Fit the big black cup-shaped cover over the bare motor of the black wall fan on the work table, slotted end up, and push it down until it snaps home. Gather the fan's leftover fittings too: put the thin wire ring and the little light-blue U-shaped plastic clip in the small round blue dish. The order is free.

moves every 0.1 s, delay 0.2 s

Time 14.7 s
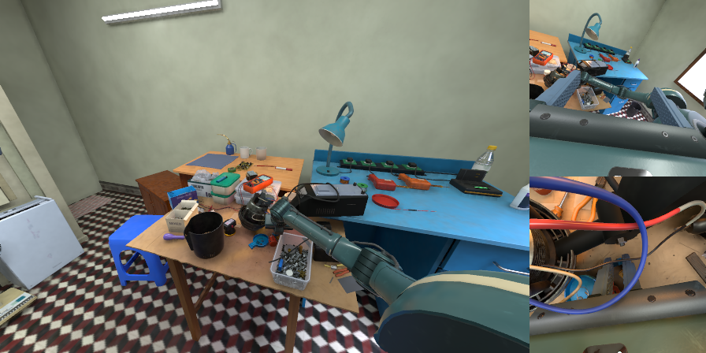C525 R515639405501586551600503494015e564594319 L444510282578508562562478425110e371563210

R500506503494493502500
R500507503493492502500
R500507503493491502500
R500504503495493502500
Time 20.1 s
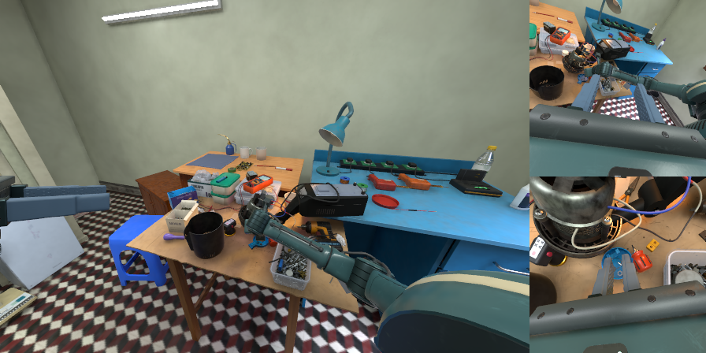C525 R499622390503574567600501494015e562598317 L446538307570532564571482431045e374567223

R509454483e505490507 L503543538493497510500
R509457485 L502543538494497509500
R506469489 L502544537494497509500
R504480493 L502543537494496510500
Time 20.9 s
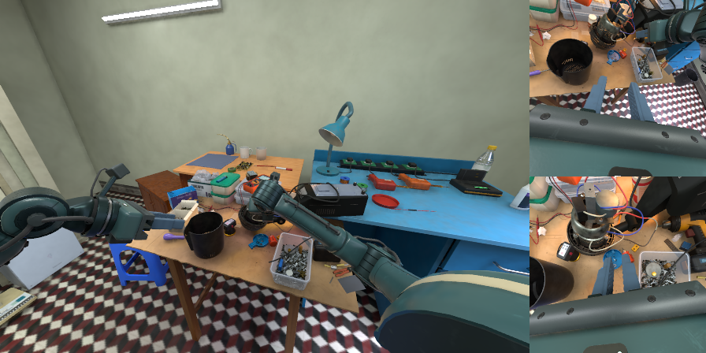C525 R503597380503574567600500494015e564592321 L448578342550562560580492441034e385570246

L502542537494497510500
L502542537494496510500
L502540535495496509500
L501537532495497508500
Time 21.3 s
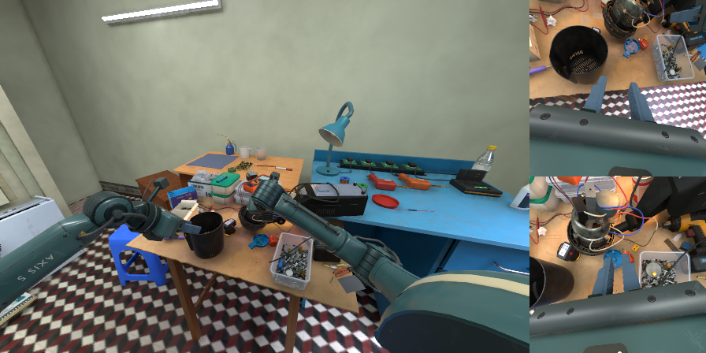C525 R503597380504574567600500494015e564592321 L449594356539573556583498445034e397571259

L500527525496498506500
L500517516498498504500
L500508508
hold
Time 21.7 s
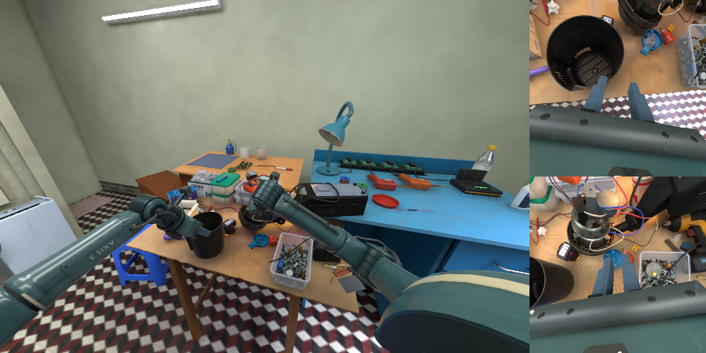C525 R503597380503574567600500494015e564592321 L450607367530579553585503447034e408570267

hold
hold
L505499503500499500500
L510500507500498500500
L514503512500497500500
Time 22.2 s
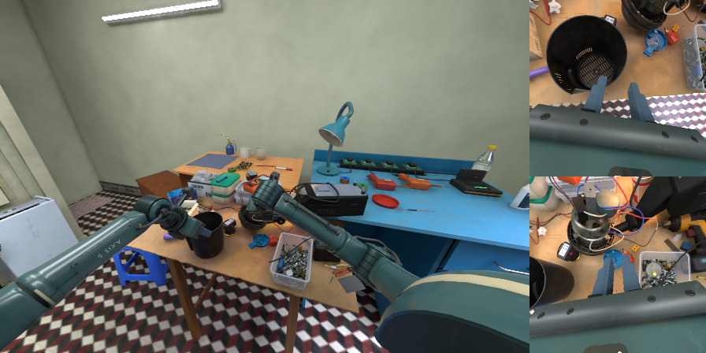C525 R503597380504574567600500494015e564592321 L450607368529579554585503448034e409570268

L514508515
L512514516500499500500
L509519515
L507520513
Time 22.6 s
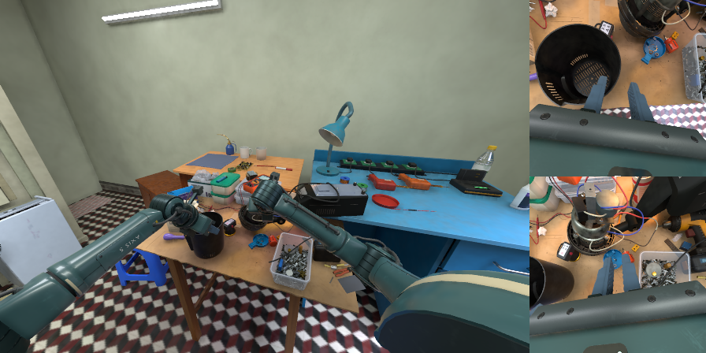C525 R503597380504574567600500494015e564592321 L456611375528579554587503451034e418570273

L506519512
L505514509
L504509505
hold
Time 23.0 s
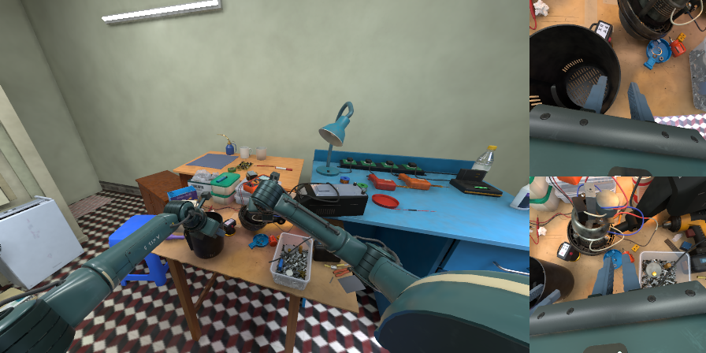C525 R503597380503574567600500494015e564592321 L459618379528579554587503451034e427570276

L500501501
hold
L500499500500500500493
L500499500
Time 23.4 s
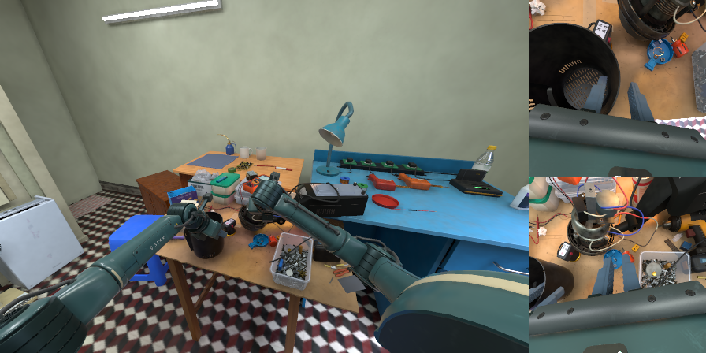C525 R503597380503574567600500494015e564592321 L459619380528579554587503451034e429570276

hold
L500500500500500500493
hold
L500500500500500500493
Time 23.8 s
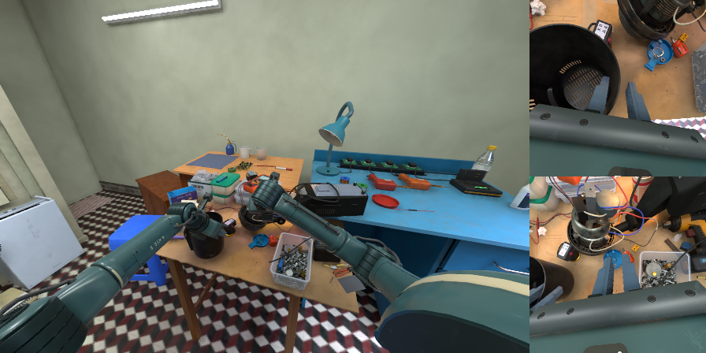C525 R503597380503574567600500494015e564592321 L459619380528579554587503451020e429570276

hold
L500500500500500500495
hold
L500500500500500500497
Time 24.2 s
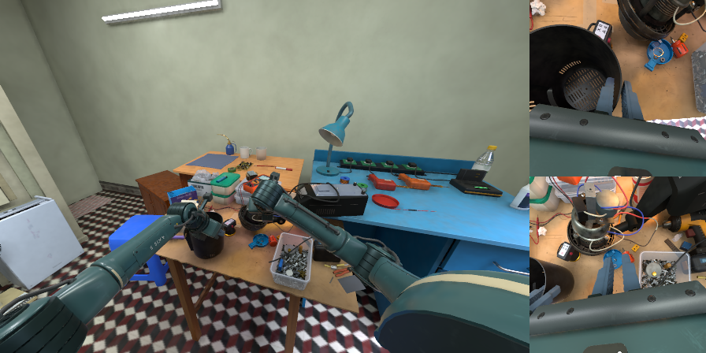C525 R503597380503574567600500494015e564592321 L459618380528579554587503451007e429570276

hold
hold
L500501500
hold
hold
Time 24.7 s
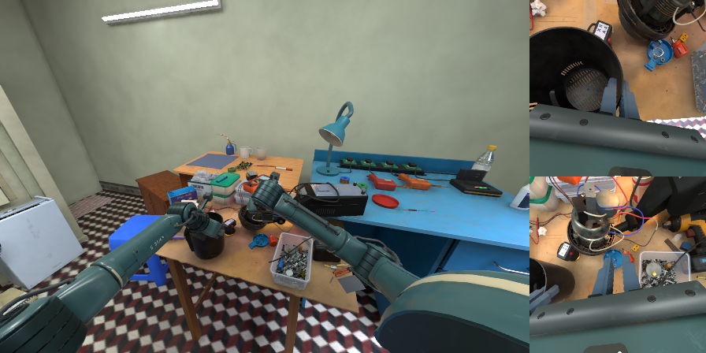C525 R503597380503574567600500494015e564592321 L459618380528579554587504451006e429570276

L500493500
R500500500500499500540 L500483501
R500498499501498501540 L500467501
R499495497502496503540 L500454500500500499500
R497492494504491506540 L499448498500500497500
R496490492506487508540 L499448496500500494500
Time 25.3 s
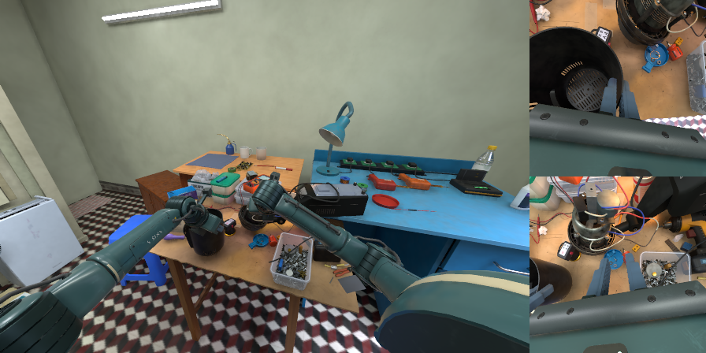C525 R503597380501573568600502497034e566592320 L459609380528579554587503451006e426565277

R496487490507486509540 L498449493500501490500
R495486489507485510540 L497451490500501486500
R495486489507485510540 L495453487500501483500
R495486488508485510536e528499483 L496453486500502482500
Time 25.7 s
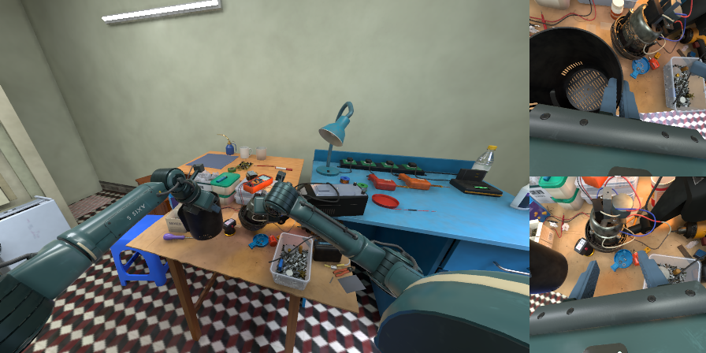C525 R501591376476564573597515518075e577592316 L458584376540575554586490450006e419558276

R495486488508485510500e528498482 L496453485500502481500
R495486488507485510500e528495483 L496454485500502481500
R495486488507485510500e527493483 L496456486500502480500
R495486488507485510500e528492482 L497457486500502480500
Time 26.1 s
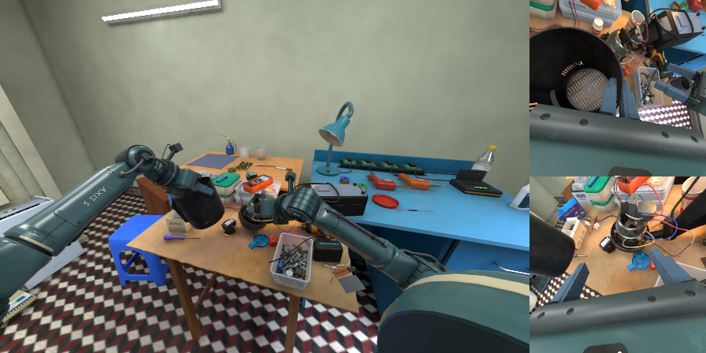C525 R500586372455552572589524539106e589591308 L457566371558563552580470448006e411557272

R496486487507485511500e526489482 L499460486500501481500
R496485487507484511500e525487483 L502464486500501481500
R496485487507484510500 L504468487500501481500
R496485487508485510500 L506472487500501481500
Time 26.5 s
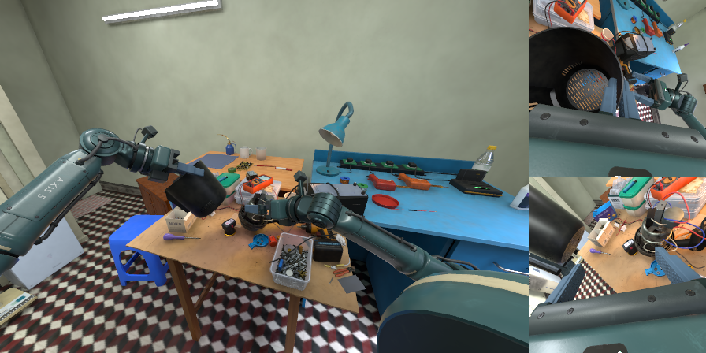C525 R498579366433536565574531560110e600587301 L456548364574544550567448447006e406558269

R496485486508485511500 L509476487500501481500
R497485485507485511500e523452498 L511480487500501481500
R497485486507485510500e521428507 L512483488500501480500e504525496
R498484487507485511500e511426511 L513485488500501480500e507527497
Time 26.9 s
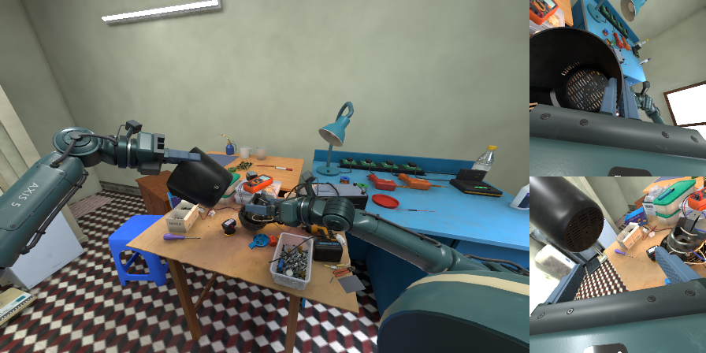C525 R497572360414515549551532580110e610573298 L459536358585519549546430446006e405565267

R499483488507486511500e503451507 L513486488500501481500e508527496
R500483485507485511500 L513486488500501481500
R500483485508485511500 L513486488499501481500
R499487485507486510500 L512488489499501483500
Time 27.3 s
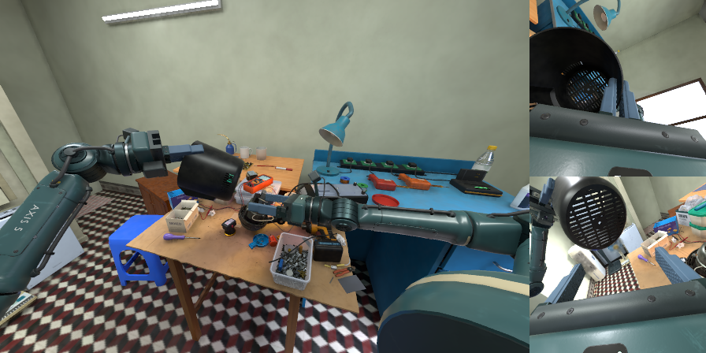C525 R496566355405499532530529591110e613552301 L464530353588497548526420446006e408576265

R499490489505489508500 L508491492500501487500
R500492492504492505500 L505494495500501492500
L503497497500500496500
hold
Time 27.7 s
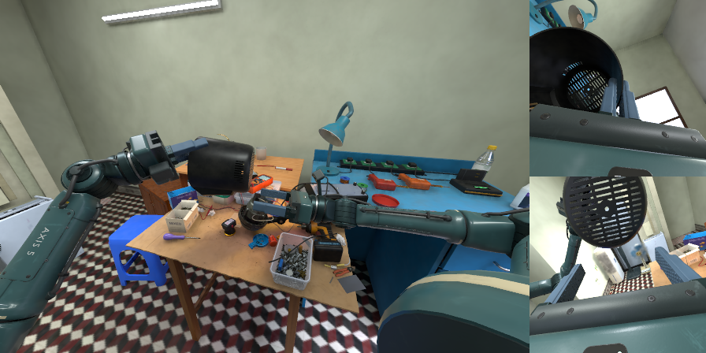C525 R496561349402485513509523597110e612555301 L468526349586478546507416447006e412583264

hold
hold
R493498501499500500500
R486497501
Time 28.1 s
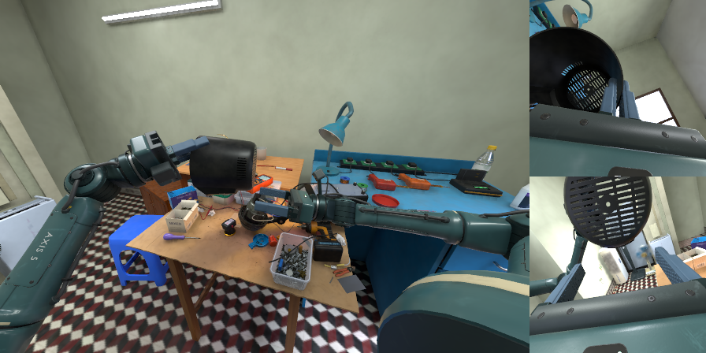C525 R496560348402484511507522597110e612556301 L469525348585476547505416447006e412584264

R477495502498499500500
R470494503497499500500
R468493503497499500500
R471493503
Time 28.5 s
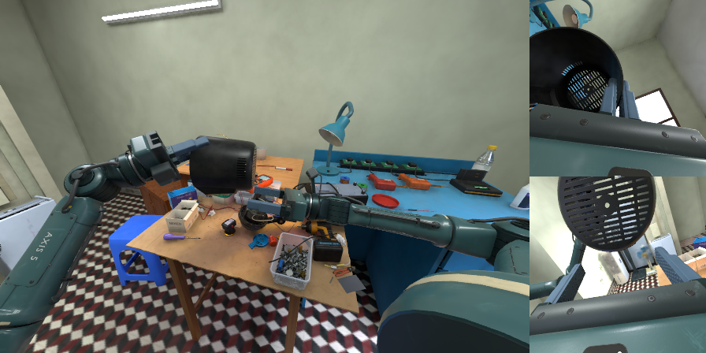C525 R487558349402484510506525597110e606565307 L469525348585476547506416447006e412584264

R475493503
R478495502
R483496502
R489498502
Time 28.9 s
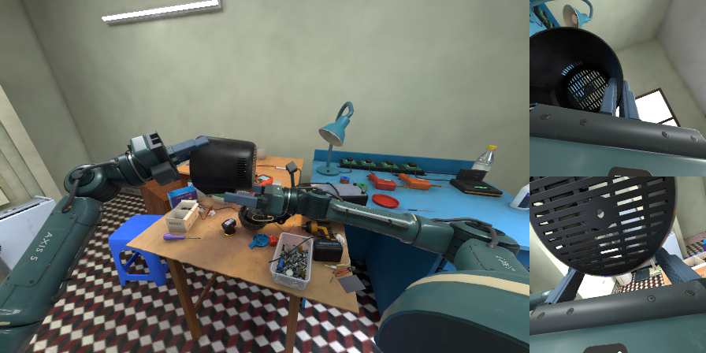C525 R475555350402485509505526596110e598569314 L469525348585476547506416447006e412584264

hold
hold
hold
R500500499500500500460
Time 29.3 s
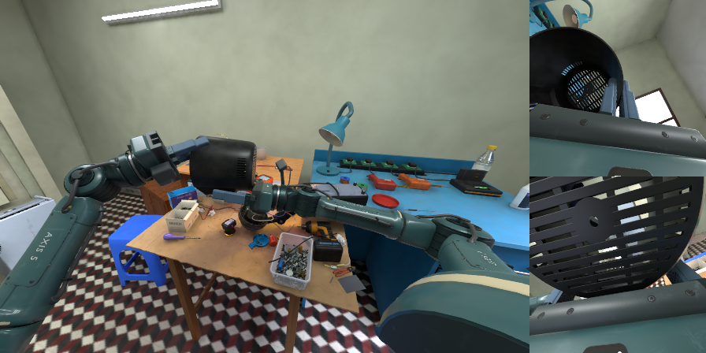C525 R472555351402485509505526596110e596569316 L469525348585476547506416447006e412584264

R500499500500500500460
R500499500500500500460
R500500500500500500460
R500501500500500500460
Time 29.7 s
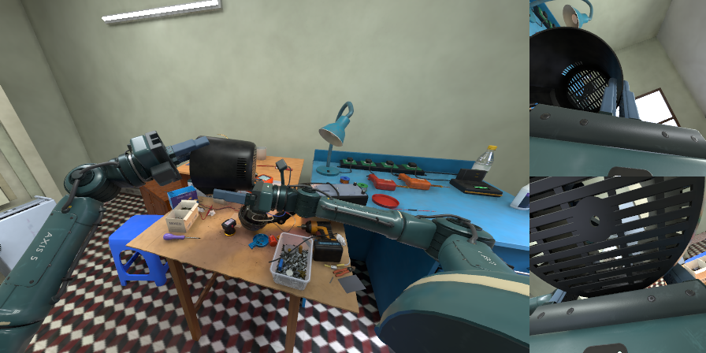C525 R472555351402485509505526596091e596569316 L469525348585476547506416447006e412584264

R500500499500500500460
R500499499500500500490
R500499500500500500490
R500499500500500500490
